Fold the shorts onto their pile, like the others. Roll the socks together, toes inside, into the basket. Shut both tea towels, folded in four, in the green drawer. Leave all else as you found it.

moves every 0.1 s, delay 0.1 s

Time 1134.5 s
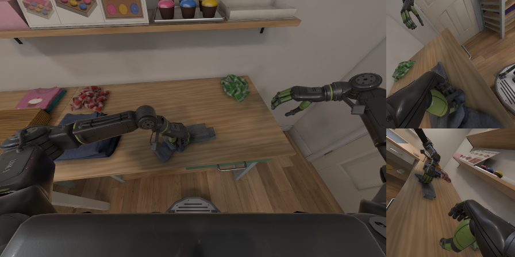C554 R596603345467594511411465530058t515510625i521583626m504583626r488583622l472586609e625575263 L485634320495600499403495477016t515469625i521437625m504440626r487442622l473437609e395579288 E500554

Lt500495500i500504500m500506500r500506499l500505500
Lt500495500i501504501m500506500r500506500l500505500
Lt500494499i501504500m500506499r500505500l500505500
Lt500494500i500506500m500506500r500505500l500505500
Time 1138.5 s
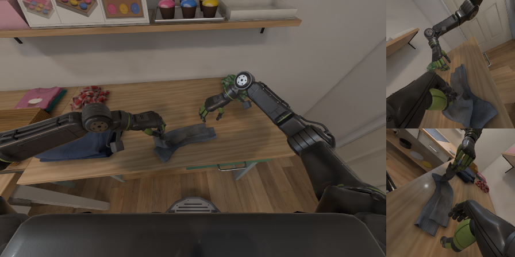C554 R522624349496600499401496487052t515513624i521580625m504580625r488581622l472583609e590587296 L467611319518598510414521453000t515458625i522448626m502450627r487453622l473451609e374566265 E500554

R477510500501499498500 L492492498502496498500
R478510501501499498500 L492492498502496499500
R479510500501498498500 L493493498501496499500
R487506499 L496495499
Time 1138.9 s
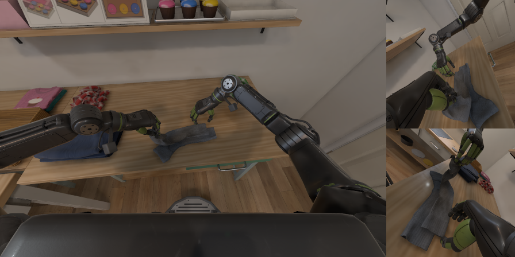C554 R512629350499600500401499485052t515513624i521580625m504580625r488581622l472583609e582588299 L464608319520597513418524448000t515458625i522448626m502450627r487453622l473451609e372563259 E500554

R496501499
R502499499500500500500
hold
hold
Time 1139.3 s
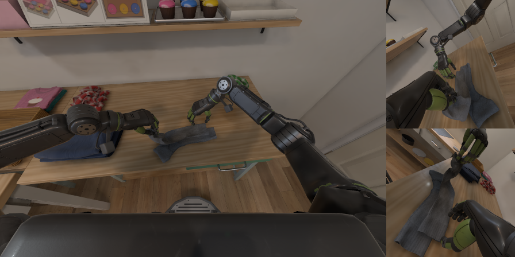C554 R510630350500600500401500484052t515513624i521580625m504580625r488581622l472583609e579589300 L463607319520597513419524447000t515458625i522448626m502450627r487453622l473451609e371562258 E500554

hold
R501499499 L502499499
R502498499
hold
R502499499
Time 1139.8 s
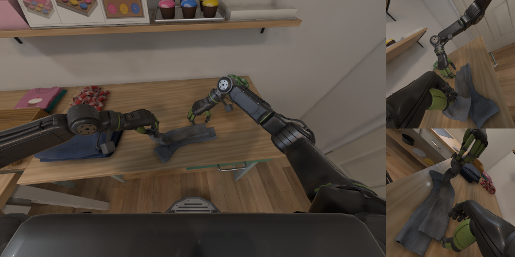C554 R510629350500600500401500484052t515513624i521580625m504580625r488581622l472583609e580589300 L463607319520597513419524447000t515458625i522448626m502450627r487453622l473451609e371562258 E500554

hold
hold
R499503498
R498507498
R497508498e498500500
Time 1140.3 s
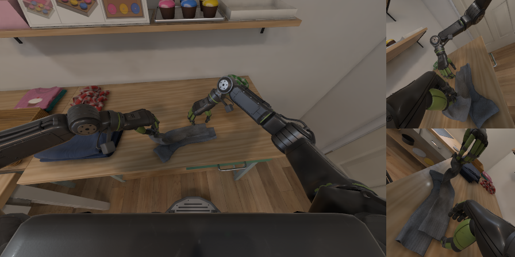C554 R510630350500600500401500484052t515513624i521580625m504580625r488581622l472583609e580589299 L463607319520597513419524447000t515458625i522448626m502450627r487453622l473451609e371562258 E500554

R497508498
R497508498500501500500
R497508497
R499504498
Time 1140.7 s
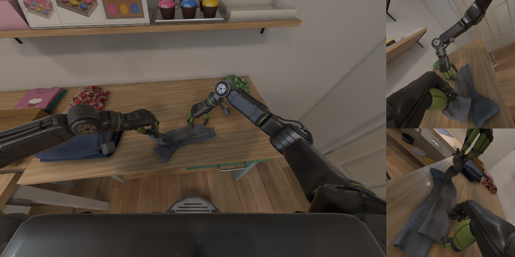C554 R508635349500600500401500484052t515513624i521580625m504580625r488581622l472583609e579590299 L463608319520597513419524447000t515458625i522448626m502450627r487453622l473451609e371563258 E500554

hold
hold
hold
hold
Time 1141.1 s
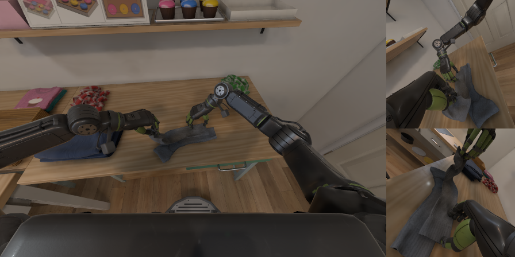C554 R508636349500600500401500484052t515513624i521580625m504580625r488581622l472583609e578591299 L463608319520597513419524447000t515458625i522448626m502450627r487453622l473451609e371563258 E500554

R501501499
R501504499
R501504499
R501503499
